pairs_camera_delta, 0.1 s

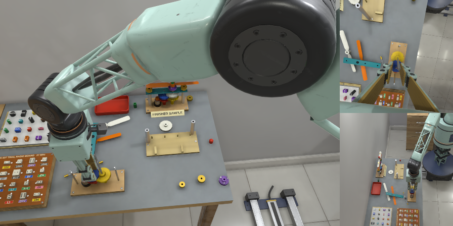R -251 182 862, -1 63 77, 9 77 -63, 27. Base. Camera 879, 1 -63 -78

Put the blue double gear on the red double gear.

position x=+0 y=+0 z=+0 rotation rx=+0.1 ry=-0.1 rz=+0.1 grip=-1 | base forward=+0 left=+0 turn_left=+0.0
